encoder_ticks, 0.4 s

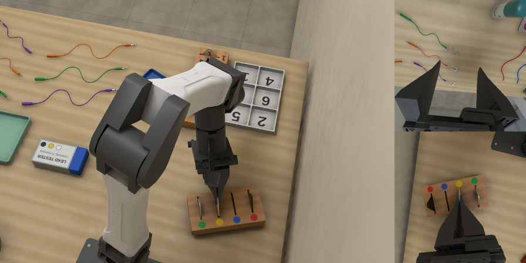R joints -15 15 112 76 109 -38, 232 -429 66, -44 -22 -87, -45 89 0, 1. L joints 0 25 76 79 89 0, 397 296 113, -1 -2 -100, 0 100 -2, 75. Camera -87 -493 890, 47 16 -87, 32 -95 0
1880,2217,3322,2914,3288,1617,1,2048,2330,2915,2952,3056,2046,75

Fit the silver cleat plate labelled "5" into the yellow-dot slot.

1879,2230,3339,2882,3288,1616,0,2048,2330,2915,2952,3056,2046,75
